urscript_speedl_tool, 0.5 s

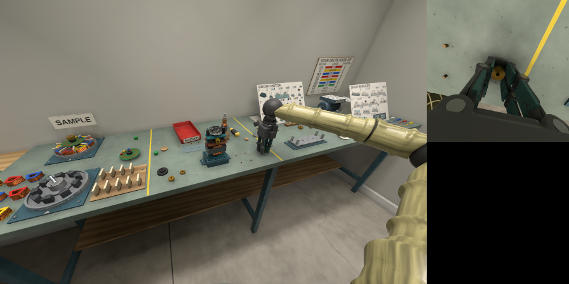R 270 454 628, 1 100 1, 95 -1 32, 23. Base. Head -15 33. Camera 478, 0 54 84, 100 0 0

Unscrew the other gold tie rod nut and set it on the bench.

speedl(in_tool([-0.001, -0.001, 0.004, 0.00, 0.00, 0.00]), a=5)
rq_move(109)
set_base([0.000, 0.000, 0.000])
set_head([0.00, 0.00])
